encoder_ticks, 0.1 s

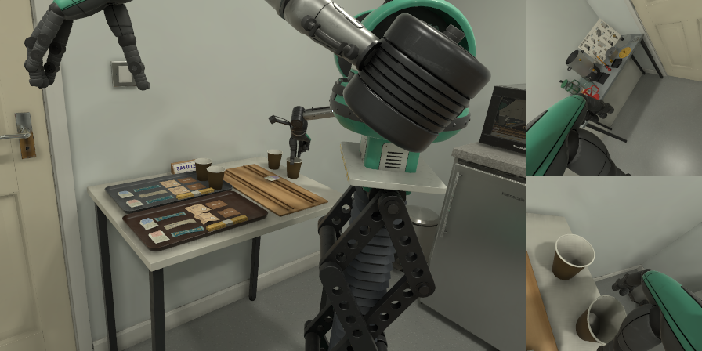R joints -43 46 30 97 17 -73 95, 188 -656 83, 0 0 -100, -16 -99 0, 92, tips 15 -6 125, 24 100 126, 7 101 126, -10 40 66, -22 39 59. L joints 65 82 -36 113 72 -90 40, 441 394 500, 0 1 -100, -96 -26 -1, 96, tips 15 12 123, 21 -106 124, 4 -106 125, -13 -107 122, -28 -104 102. Torso joints 416. Base. Camera 170 878 576, 9 -93 -35, -99 -12 7
1553,2569,2392,3150,2241,1216,3124,92,15,-6,125,24,100,126,7,101,126,-10,40,66,-22,39,59,2784,2979,1643,3336,2869,1019,2506,96,15,12,123,21,-106,124,4,-106,125,-13,-107,122,-28,-104,102,416,0,0,2048

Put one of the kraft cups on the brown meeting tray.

1573,2571,2355,3118,2227,1242,3141,92,15,-6,125,24,99,126,7,101,126,-10,41,65,-21,39,59,2785,2979,1643,3336,2870,1018,2505,96,15,12,123,21,-106,124,4,-106,125,-13,-107,122,-28,-104,102,415,0,0,2048
